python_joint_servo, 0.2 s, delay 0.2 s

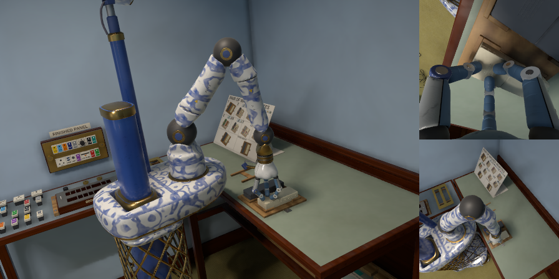R joints 43 31 2 139 -9 12 -25, 280 -195 54, -2 0 -100, 99 -13 -2, 19, tips 0 -22 143, 13 8 142, -14 8 142. Torso joints 584. Base. Camera -517 -1144 760, 49 81 -34, 82 -55 -13
arm.servo_j([0.746, 0.534, 0.036, 2.419, -0.151, 0.208, -0.440])
arm.gripper.move(0.019)
arm.move_thumb(0.000, -0.022, 0.143)
arm.move_index(0.013, 0.008, 0.142)
arm.move_middle(-0.014, 0.008, 0.142)
torso.move(0.584)
base.move(0.000, 0.000, 0.000)

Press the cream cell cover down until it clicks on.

arm.servo_j([0.770, 0.495, 0.059, 2.431, -0.145, 0.218, -0.451])
arm.gripper.move(0.028)
arm.move_thumb(0.000, -0.025, 0.147)
arm.move_index(0.022, 0.013, 0.147)
arm.move_middle(-0.022, 0.012, 0.146)
torso.move(0.583)
base.move(0.000, 0.000, 0.001)
